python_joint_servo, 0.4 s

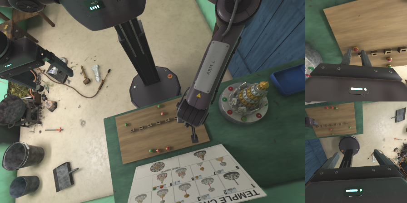R joints 159 45 -125 125 -81 46 159, 363 -201 456, 0 0 -100, 0 -100 0, 110. L joints 78 23 -112 67 -68 4 -60, 504 175 44, -13 4 -99, -26 -97 0, 30. Torso joints 871. Base. Camera 640 101 778, -35 -10 -93, 23 95 -19
right.servo_j([2.768, 0.788, -2.185, 2.185, -1.411, 0.810, 2.773])
right.gripper.move(0.110)
left.servo_j([1.359, 0.403, -1.953, 1.163, -1.188, 0.063, -1.039])
left.gripper.move(0.030)
torso.move(0.871)
base.move(0.000, 0.000, 0.000)

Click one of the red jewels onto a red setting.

left.servo_j([1.358, 0.401, -1.955, 1.153, -1.187, 0.067, -1.045])
